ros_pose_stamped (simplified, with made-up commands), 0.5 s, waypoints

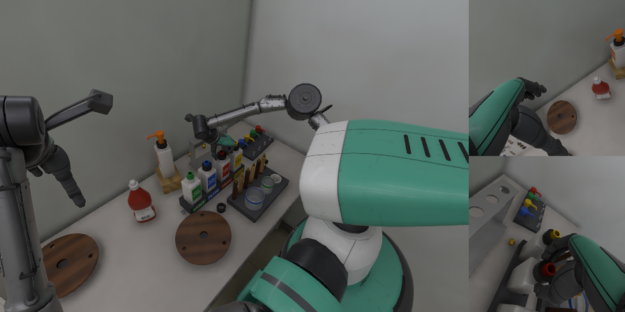R 543 -130 182, 0 -1 -100, -12 -99 1, 43, tips 15 18 124, 24 76 125, 7 76 125, -10 42 57, -22 41 52. L 481 352 472, 0 -1 -100, -100 0 0, 96, tips 15 12 123, 21 -106 124, 4 -106 125, -13 -107 122, -28 -104 102. Base. Camera 97 348 800, 45 -57 -69, -74 -67 7
right_pose: {position: {x: 0.5434, y: -0.1302, z: 0.1822}, orientation: {x: 0.998, y: -0.059, z: -0.001, w: 0.004}}
right_gripper: {position: 0.0428}
right_thumb: {thumb_x: 0.0147, thumb_y: 0.0178, thumb_z: 0.1244}
right_index: {index_x: 0.0241, index_y: 0.0756, index_z: 0.1254}
right_middle: {middle_x: 0.0067, middle_y: 0.0757, middle_z: 0.1254}
right_ring: {ring_x: -0.0099, ring_y: 0.0415, ring_z: 0.0568}
right_little: {little_x: -0.0219, little_y: 0.0407, little_z: 0.0521}
left_pose: {position: {x: 0.4811, y: 0.3524, z: 0.4717}, orientation: {x: 0.707, y: -0.707, z: 0.003, w: 0.004}}
left_gripper: {position: 0.0960}
left_thumb: {thumb_x: 0.0150, thumb_y: 0.0120, thumb_z: 0.1231}
left_index: {index_x: 0.0211, index_y: -0.1057, index_z: 0.1242}
left_middle: {middle_x: 0.0040, middle_y: -0.1062, middle_z: 0.1253}
left_ring: {ring_x: -0.0125, ring_y: -0.1069, ring_z: 0.1215}
left_little: {little_x: -0.0281, little_y: -0.1044, little_z: 0.1022}
base: {forward: 0.0000, left: 0.0000, turn_left: 0.000}

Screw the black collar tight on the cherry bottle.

right_pose: {position: {x: 0.5443, y: -0.1316, z: 0.1818}, orientation: {x: 0.901, y: 0.434, z: 0.001, w: -0.004}}
right_gripper: {position: 0.0456}
right_thumb: {thumb_x: 0.0148, thumb_y: 0.0162, thumb_z: 0.1244}
right_index: {index_x: 0.0241, index_y: 0.0774, index_z: 0.1253}
right_middle: {middle_x: 0.0066, middle_y: 0.0772, middle_z: 0.1254}
right_ring: {ring_x: -0.0098, ring_y: 0.0410, ring_z: 0.0637}
right_little: {little_x: -0.0212, little_y: 0.0390, little_z: 0.0578}
left_pose: {position: {x: 0.4815, y: 0.3519, z: 0.4716}, orientation: {x: 0.707, y: -0.707, z: 0.002, w: 0.003}}
base: {forward: -0.0001, left: 0.0000, turn_left: 0.000}
